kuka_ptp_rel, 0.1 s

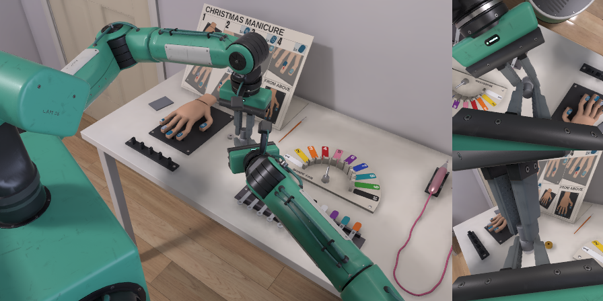R joints 74 28 -83 115 37 -30 42, 556 126 147, 39 87 -30, 91 -41 0, 19. L joints 96 34 -80 103 98 -102 -81, 554 122 186, -1 1 -100, -47 88 1, 16. Torso joints 472. Base. Camera 63 -448 793, 45 59 -67, 79 -61 0

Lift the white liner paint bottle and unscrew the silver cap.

R: GRIP(15.4)
L: GRIP(10.7)
